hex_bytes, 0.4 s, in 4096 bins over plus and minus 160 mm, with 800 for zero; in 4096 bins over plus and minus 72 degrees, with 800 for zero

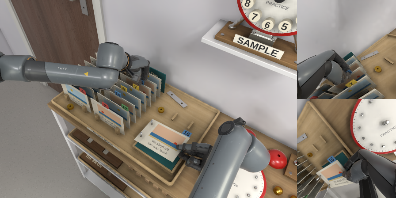R 117 642 355, -88 24 41, 24 97 -4, 0, tips 17 41 123, 24 55 125, 6 54 124, -14 43 56. L -15 599 614, 6 99 8, -58 10 -80, 0, tips 16 -40 122, 24 -53 124, 6 -53 124, -13 -41 60. Base. Camera 727, 2 75 66, 100 -2 0

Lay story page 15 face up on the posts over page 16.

7F88158117BA7F880EFFF7CD6858C78198F187F8008A48658008008007FD7E474D800800800FFF8008008008008008008008008007FF7F37E6800800800
